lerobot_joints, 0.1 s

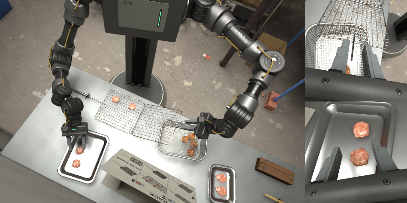R joints 25 23 -22 94 -33 -55 -128, 661 -235 66, 73 14 -67, 18 -98 0, 52. L joints 94 47 -108 84 -57 43 -153, 528 266 187, -20 -64 -74, -95 31 0, 23. Torso joints 782. Base. Camera 876 32 1137, -43 6 -90, -8 99 11
{"right_j1.pos": 24.9, "right_j2.pos": 23.4, "right_j3.pos": -22.3, "right_j4.pos": 94.0, "right_j5.pos": -32.8, "right_j6.pos": -55.4, "right_j7.pos": -127.9, "right_grip.pos": 47, "left_j1.pos": 93.6, "left_j2.pos": 47.1, "left_j3.pos": -108.2, "left_j4.pos": 84.3, "left_j5.pos": -56.9, "left_j6.pos": 42.8, "left_j7.pos": -152.9, "left_grip.pos": 21, "t1.pos": 781.6, "forward.pos": 0.0, "left.pos": 0.0, "turn_left.pos": 0.0}

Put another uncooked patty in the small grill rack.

{"right_j1.pos": 24.1, "right_j2.pos": 23.9, "right_j3.pos": -26.2, "right_j4.pos": 90.4, "right_j5.pos": -25.5, "right_j6.pos": -51.5, "right_j7.pos": -131.7, "right_grip.pos": 44, "left_j1.pos": 93.6, "left_j2.pos": 47.1, "left_j3.pos": -108.2, "left_j4.pos": 84.4, "left_j5.pos": -56.9, "left_j6.pos": 42.7, "left_j7.pos": -152.8, "left_grip.pos": 21, "t1.pos": 781.6, "forward.pos": 0.0, "left.pos": 0.0, "turn_left.pos": 0.0}
